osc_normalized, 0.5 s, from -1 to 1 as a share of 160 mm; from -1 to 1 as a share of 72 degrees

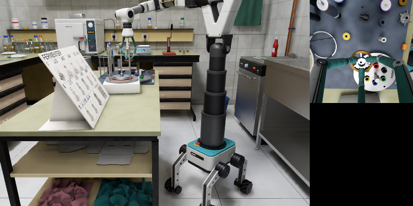R 322 -517 962, 0 -1 -100, -35 94 -1, 20, tips 0 -16 199, 14 9 199, -15 9 199. Base. Camera 1223 869 1157, -60 -74 -30, -77 64 0

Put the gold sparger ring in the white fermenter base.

[0.432, 0.508, 0.511, -0.002, 0.000, 0.018, 0.93, 0.000, 0.000, 0.000, 0.000, 0.000, 0.000, 0.000, 0.000, 0.000, -0.002, 0.001, 0.000]
